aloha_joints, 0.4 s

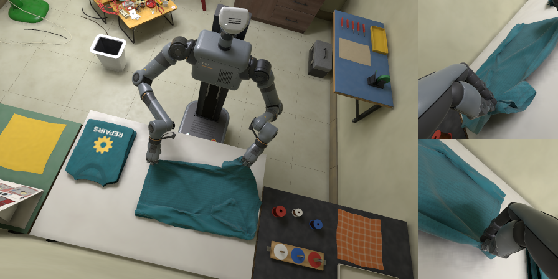R joints 24 45 -36 110 22 -70 48, 608 -192 52, 5 1 -100, 100 3 5, 0, tips 15 40 124, 24 50 124, 6 51 126, -13 48 121. L joints 1 36 3 135 41 -82 8, 505 271 151, 14 -4 -99, -93 34 -14, 0, tips 15 -40 124, 23 -45 123, 6 -51 126, -13 -48 121. Torso joints 621. Base. Camera 948 31 1324, -40 2 -92, -24 96 13
[0.012, 0.635, 0.054, 2.362, 0.709, -1.439, 0.133, 0.00, 0.015, -0.040, 0.124, 0.023, -0.045, 0.123, 0.006, -0.051, 0.126, -0.013, -0.048, 0.121, 0.418, 0.785, -0.624, 1.920, 0.390, -1.221, 0.840, 0.00, 0.015, 0.040, 0.124, 0.024, 0.050, 0.124, 0.006, 0.051, 0.126, -0.013, 0.048, 0.121, 0.621, 0.000, 0.000, 0.000]

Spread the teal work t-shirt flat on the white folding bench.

[0.185, 0.648, -0.019, 2.260, 0.586, -1.498, 0.302, 0.00, 0.023, -0.081, 0.100, 0.022, -0.024, 0.111, 0.006, -0.035, 0.117, -0.013, -0.048, 0.121, 0.452, 0.777, -0.620, 1.889, 0.421, -1.230, 0.823, 0.00, 0.024, 0.082, 0.099, 0.022, 0.028, 0.112, 0.006, 0.035, 0.117, -0.013, 0.048, 0.121, 0.621, 0.000, 0.000, 0.000]
